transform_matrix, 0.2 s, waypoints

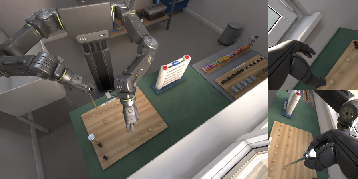R 496 -99 1128, 0 0 -100, 34 94 0, 23, tips 13 20 104, 20 55 106, 5 55 105, -9 36 47, -18 35 43. L 684 37 1053, 0 0 -100, -99 10 0, 62, tips 13 -2 104, 20 -76 106, 5 -76 106, -8 -34 55, -18 -33 50. Base. Camera 875 -18 1642, -50 21 -84, 35 94 2
right matrix: -0.940 0.340 0.002 0.496 0.340 0.940 0.003 -0.099 -0.001 0.004 -1.000 1.128; gripper: 0.023; thumb: 0.013 0.020 0.104; index: 0.020 0.055 0.106; middle: 0.005 0.055 0.105; ring: -0.009 0.036 0.047; little: -0.018 0.035 0.043
left matrix: -0.103 -0.995 -0.002 0.684 -0.995 0.103 -0.003 0.037 0.004 0.001 -1.000 1.053; gripper: 0.062; thumb: 0.013 -0.002 0.104; index: 0.020 -0.076 0.106; middle: 0.005 -0.076 0.106; ring: -0.008 -0.034 0.055; little: -0.018 -0.033 0.050
base: 0.000 0.000 0.000

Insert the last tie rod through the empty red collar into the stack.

right matrix: -0.940 0.340 0.003 0.495 0.340 0.940 0.002 -0.099 -0.002 0.003 -1.000 1.128; gripper: 0.008; thumb: 0.014 0.039 0.098; index: 0.018 0.045 0.103; middle: 0.005 0.046 0.101; ring: -0.009 0.036 0.046; little: -0.018 0.034 0.044
left matrix: -0.103 -0.995 -0.001 0.684 -0.995 0.103 -0.004 0.037 0.004 0.000 -1.000 1.053; thumb: 0.012 -0.001 0.105; middle: 0.005 -0.077 0.106; little: -0.018 -0.032 0.050
base: 0.001 -0.013 -0.099
